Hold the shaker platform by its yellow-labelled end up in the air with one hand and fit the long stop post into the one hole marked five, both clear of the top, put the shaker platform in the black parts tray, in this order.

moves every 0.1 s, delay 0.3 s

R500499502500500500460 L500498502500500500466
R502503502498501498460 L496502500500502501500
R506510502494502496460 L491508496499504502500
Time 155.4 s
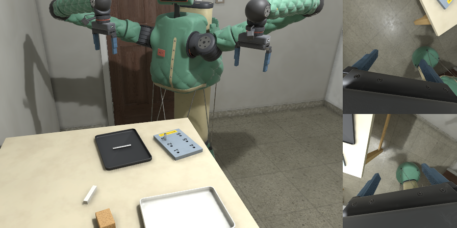C525 R425585588500600500421500562110e346549685 L579587534500600500421500561110e666535626

R510519501491503493461 L484515492499507503500
R514527501487503490500 L478521489499509504500
R515531501485504488500 L474524487499510505500
R516531502485504487500e482536515 L474525487498511506500
R516530502485504487500e484535515 L474524487498511506500
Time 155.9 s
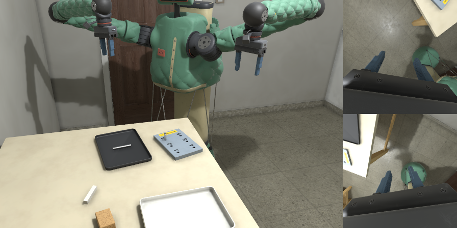C525 R430594588511598485425518564043e341557689 L571595529495600500429497570076e666541619

R517530502485505487500e485538514 L474525487498511505500
R516529500485505487500e487538513 L474523487498510504500
R516530499484504487500 L473523487499511504500
R515528497484504488500 L473520486499511502500
R516527496485504487500 L472520485499511501500
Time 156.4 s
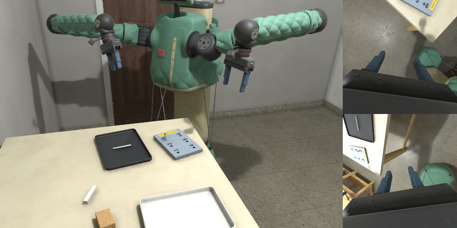C525 R437609588528588461437547561043e332575697 L559607523487599499442493581076e664555604

R513521496487503489500 L476515488499509500500
R509514498491502493500 L483509492499507500500
R507508499494502495500 L490504496499504499500e489531478
R505506499495502496500 L492503497499503499500e491522483
R505507499494501496500 L492504497499503499500e490512485
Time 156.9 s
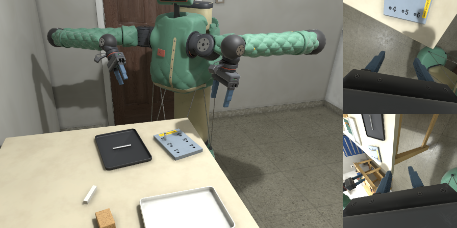C525 R445622585540569440452572550043e329593702 L545617515485599501458493591076e658576586

R505508499494501496500 L492505496499504500500
R505509498494502495500 L490505496500505499500
R507510498493502494500 L487505494499505498500e481445494
R508513498491502493500 L483506493499506498500e475435493
R508515497490502492500 L481507492499507498500e469440490
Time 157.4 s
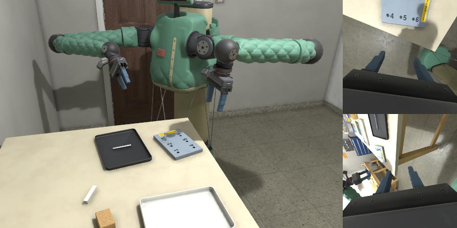C525 R447627584543561433458579545043e328603703 L541620512486599501464494593076e654578581

R510517496489503491500e506547502 L479509489499508498500e460439487
R513520495488504490500e509555503 L476511486499509497500e455447483
R513520496487504490500 L475510486499509497500e456465479
R512519496487503490500 L476511487499509498500e460479478
R511518496488503490500 L478510488499508498500e463485479
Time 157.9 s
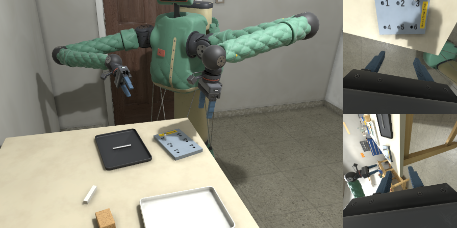C525 R453637581547538421474592529043e331625705 L529626506492600501478497598076e638547576

R509514497490503492500 L481507490499507498500
R508513498491502493500 L483505492499506498500
R508511497491502494500e528558512 L485505493499506499500
R509512496492502493500e538568513 L485506492499506499500
R508512495493502494500e546571514 L485506493499505498500
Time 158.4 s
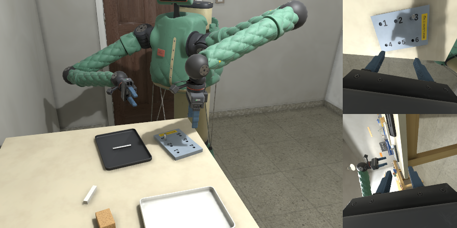C525 R457645579548518414488598514043e341658711 L519631500496600501490498600076e622540568

R508512493493502494500e550568514 L486504493499505498500
R508511491493502495500e549557510 L487504493499505498500
R508509489496502497500e539540500 L488504495499504499500
R507505489e526523494 L491503496499503499500
L495501498
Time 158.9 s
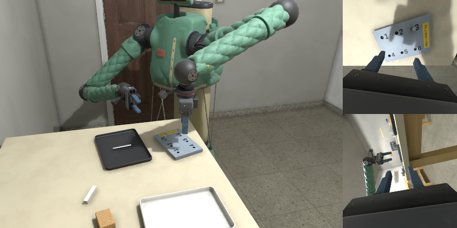C525 R462652575546502411499600501043e363692718 L512635495500600500500500600076e611537563

R501498499
hold
R500498501
L500498502
hold
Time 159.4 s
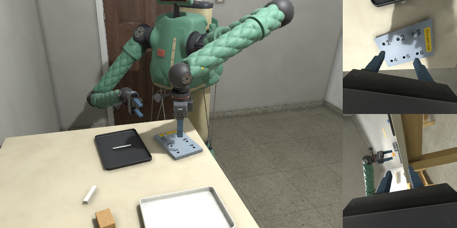C525 R464653572545500411500600500043e370698716 L509636494500600500503500600076e608537561

L500497502
R500498502 L501496503
L501496503
hold
R500498501
hold
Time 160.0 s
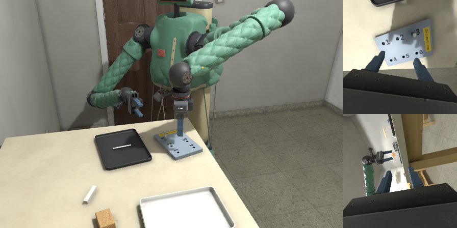C525 R464653572545500411500600500043e370698716 L509635494500600500503500600076e608536562

L500504499
L501514497
L501523496
L501530496
L501528498
L501521500
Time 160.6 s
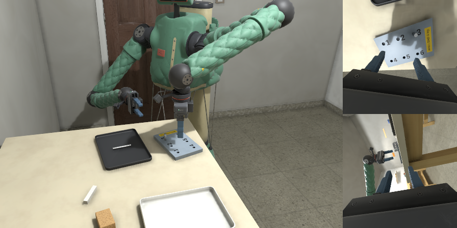C525 R464653572545500411500600500043e370698716 L509641493500600500503500600076e607539560

L500512501
L500507501
L500506501
L500507501500500500500
hold
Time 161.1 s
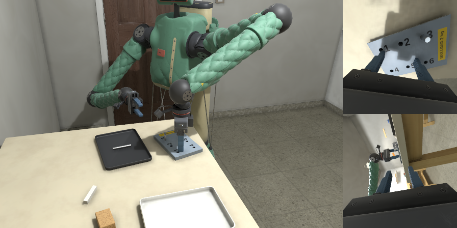C525 R464653572545500411500600500043e370698716 L510651492500600500503500600076e605542557

hold
hold
L495506510
L488506519500501500500
L482506529
L477506537500501500500
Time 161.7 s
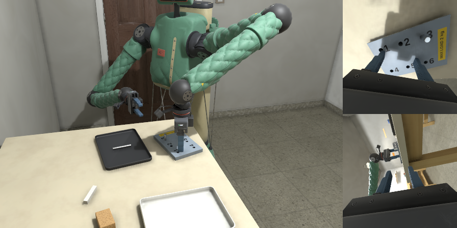C525 R464653572545500411500600500043e370698716 L509651493500600500503500600076e604542557

L475506540500501500500e479491496
L475506541500502500500e477489497
L476506540
L476506541500501500500
L476506542500501500500
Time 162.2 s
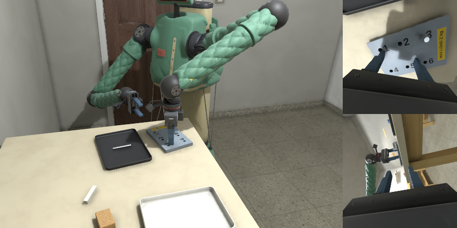C525 R464653572545500411500600500043e370698716 L498651508500600500505500600076e599536557

L477506541
L480506537
L484506530
L488506523500501500500
L492506517
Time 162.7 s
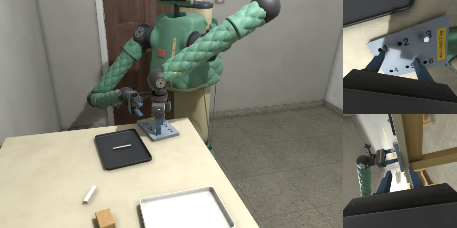C525 R464653572545500411500600500043e370698716 L486651528500600500507500600076e590530558

L496506511
hold
hold
hold
L500494503
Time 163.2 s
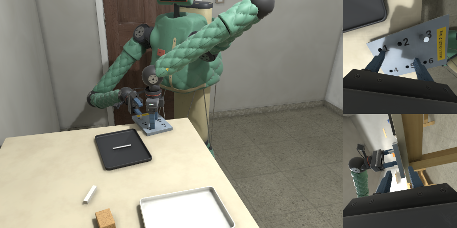C525 R464653572545500411500600500043e370698716 L481651535500600500507500600076e586528558

L499480502
L493465493500497499500e500499500
L486459482500494497500e492503495
L478471471501492495500e472505488
R499500501 L472485461501490493500e459514481
L468494457501489493500e449515479
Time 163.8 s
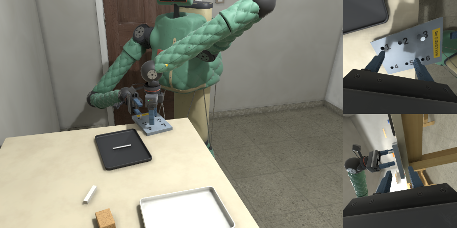C525 R464653572545500411500600500043e370698716 L479642533501600500505500600076e587527559

L468498457501488493500e449521479
L468496458500488493500e448523480
R501498502 L468498457500488493500
R501498501 L469497458500489494500
L468498458500489494500e442528487
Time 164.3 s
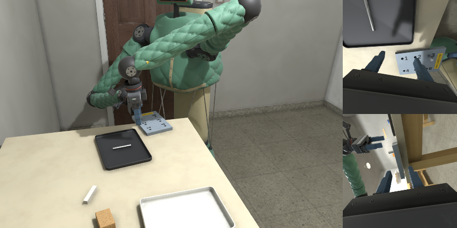C525 R464653572545500411500600500043e370698716 L464636512513599504485498599076e565534550

L472504463500490494500e454545482
L480512472500492495500e468554480
L490516484499495497500e480543485
L498516495e488525492
L500508501e491512497
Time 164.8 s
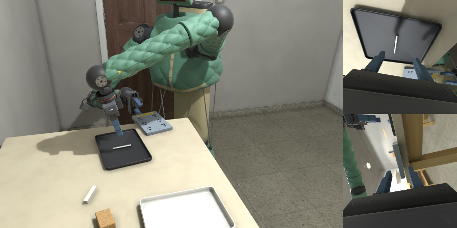C525 R464653572545500411500600500043e371698716 L448637491523597509466499594076e543550543

Le490508498
hold
hold
hold
hold
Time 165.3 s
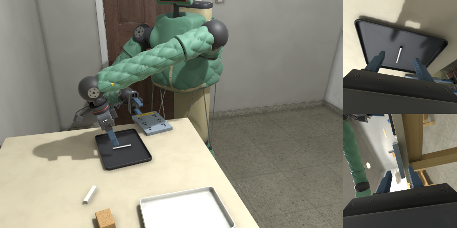C525 R464653572545500411500600500043e370698716 L447642488524597509463500593076e542554541

hold
L501498501
hold
hold
hold
R503498493e508505492 L501502502500500500460
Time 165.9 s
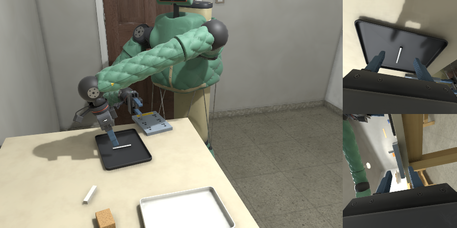C525 R464653572545500411500600500043e370698716 L447643488524597509463500593076e542554541

R508498483e519511483 L503506503500500500460
R513499472e530515474 L504512504500500500461
R516499466e537517470 L504514504e493508498
R516498468e540518472 L504514504e491507499
R514498473e539517476 L503511503e491506499
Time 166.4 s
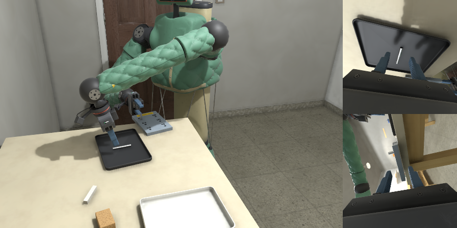C525 R467653565545500411500600500043e378702710 L448646489524597509463500593034e543556541

R510498481e527510483 L502507503e492507499
R507498487e514503486 L501504503e492507499
R504498492 L501503502e493507499
R503498495 Le492507499
R502498498 L500499501
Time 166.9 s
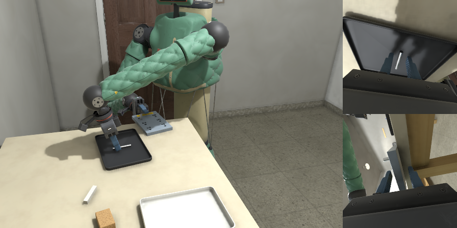C525 R473653552545500411500600500043e394709699 L449652489524597509463500593034e543556541

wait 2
R500498501
hold
L501498501
R500498501499500500460 L501498501500500500466
R500498501499500500460
R500499501500500500460
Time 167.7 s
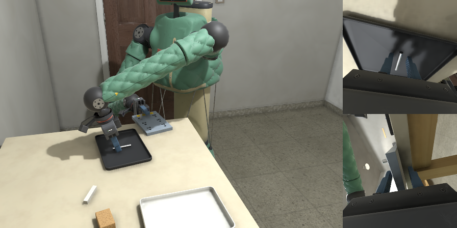C525 R474653550545500411500600500043e395709697 L450653489524597509463500593034e542556541

R500499502500500500473
hold
hold
R500498501
hold
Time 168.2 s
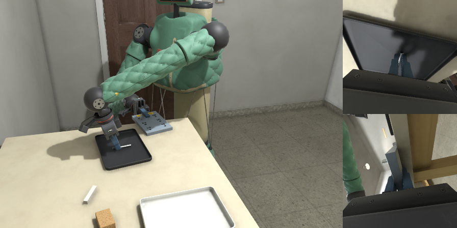C525 R474653550545500411500600500015e395709698 L450653489524597510463500593009e542556541

hold
hold
L500499502
R500498502 L499499502
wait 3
R500490501 L500487502
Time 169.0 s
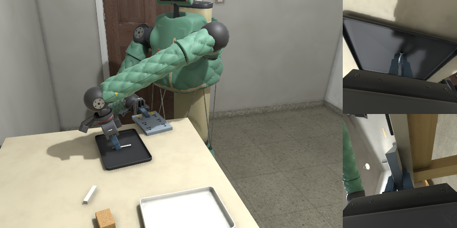C525 R474653550545500411500600500015e395709698 L450653489524597510463500593009e542556541

R500482501 L500473502499500501500
R500473500500500500500 L502458501498500505500
R499468498500500499500 L505453501497498509500
R498468490501500499500 L508458500496497514500
R495473483502501498500 L509469500495497517500
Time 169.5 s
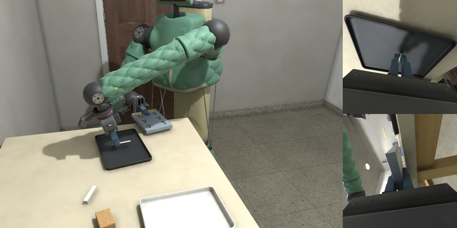C525 R474646550545501411500600501015e395708694 L450641489520598508463500593009e546551542

R493478477503502498500 L509476499495497518500
R492482476504502498500 L509479499495496518500
R491483474504501498500 L509478499495496518500
R491485474504501498500 L509477500494497518500
R491485473505502498500 L509475500494496519500e538502507
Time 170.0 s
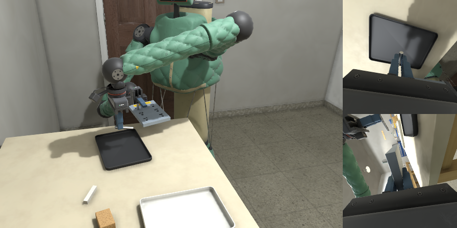C525 R471634539543506410502600508015e395700681 L455627488489599499458496591009e570547545

R491486474505502498500 L510476500495496518500e536501509
R491485474505502498500 L509476500495496518500e534508507
R491485473504501498500 L509477499494497518500
R491486473504501498500 L510476499494497518500
R491486474505502498500 L510476500495497518500
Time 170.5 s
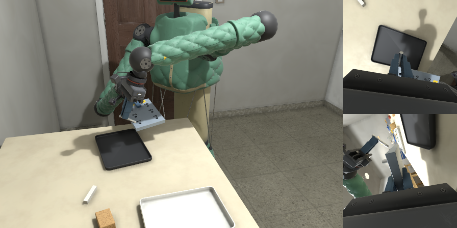C525 R467629525541513410506598517015e394690668 L459617488461591489454491588009e594548550

R491485474505502498500 L510474500495496519500
R492486475504502498500 L511475500494496519500
R493487478504501498500 L511474500494496519500
R494489483503501499500 L511476500494497518500
R494491488502501499500 L511483502494497518500
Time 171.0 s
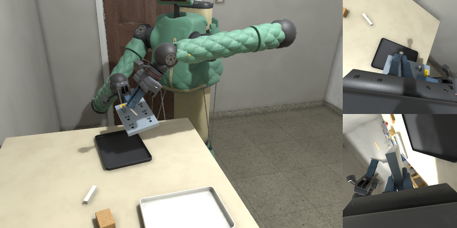C525 R462623510540520410509596526015e394679655 L465605486434572477452484587009e614557555

R497494492 L512493505495497516500
L509506508497498511500
R500496500 L505515509
L502516509
R499497502 L501512507500500500500
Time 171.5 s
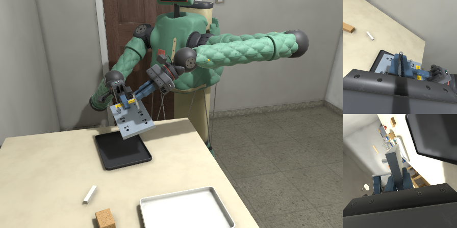C525 R460620504539524411511595530015e395673650 L470600487419548468453478586009e629568561

hold
L500500503
R500498501
hold
hold
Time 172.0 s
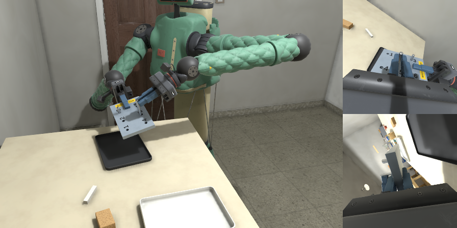C525 R460620504539524411511595530015e395673650 L471605489418548468453478586009e630570561

hold
hold
L499498503
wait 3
L501497503
L502497503499500501500
L502497503
L502497503
hold
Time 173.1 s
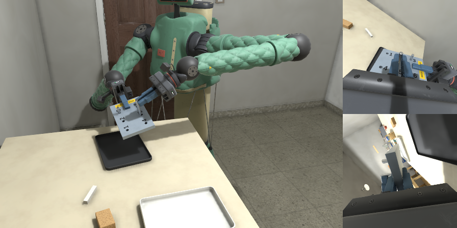C525 R460620504539524411511595530015e395673650 L471605490418548468453478586009e631571561

hold
hold
L500499502
R500497502 L500500503
L500501503
L500501504
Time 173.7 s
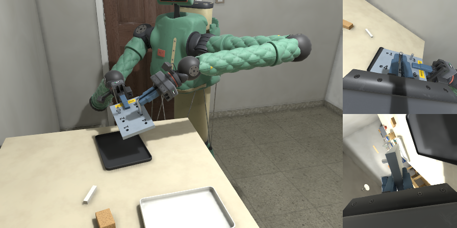C525 R460620504539524411511595530015e395673650 L472605490418547467453478586009e632571562

L501502504
L501503504
L501504503
L500504503
L500504504
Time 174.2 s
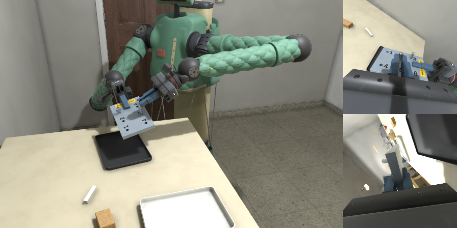C525 R460620504539524411511595530015e395673650 L472607491418547467454478586009e632572562

L500503504
L500501503
L500501503
hold
hold
